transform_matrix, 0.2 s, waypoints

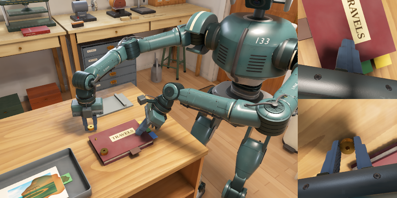R 572 -360 22, 0 -1 -100, -78 63 -1, 24. L 481 -183 41, 41 -40 -82, -69 -72 0, 0. Base. Camera 956 269 617, -63 -54 -55, -66 75 1
right matrix: -0.628 -0.778 0.001 0.572 -0.778 0.628 -0.007 -0.360 0.005 -0.005 -1.000 0.022; gripper: 0.024
left matrix: 0.591 -0.692 0.414 0.481 -0.568 -0.721 -0.396 -0.183 0.573 -0.001 -0.819 0.041; gripper: 0.000
base: 0.000 0.000 0.000

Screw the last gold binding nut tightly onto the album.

right matrix: -0.297 -0.955 -0.007 0.576 -0.955 0.297 -0.005 -0.356 0.007 0.005 -1.000 0.051; gripper: 0.013
left matrix: 0.600 -0.687 0.410 0.482 -0.567 -0.726 -0.388 -0.182 0.565 0.000 -0.825 0.038
